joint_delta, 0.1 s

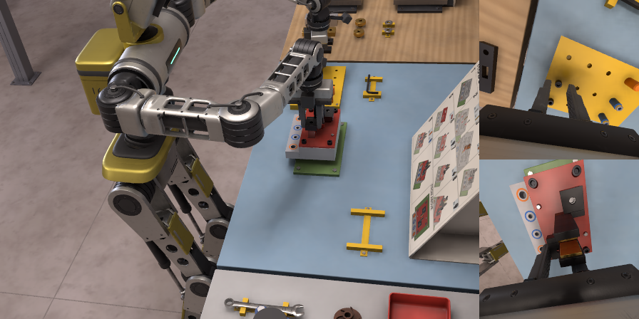R joints 91 13 -90 86 -89 91 -16, 444 4 997, 0 0 -100, 100 0 0, 29. L joints 89 74 -99 100 -92 81 -145, 415 392 931, -1 0 -100, 14 -99 0, 28. Torso joints 441. Base. Camera 670 -1291 2017, -24 72 -65, 97 22 -12

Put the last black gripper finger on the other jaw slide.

R496500497500496496500490 B500500500
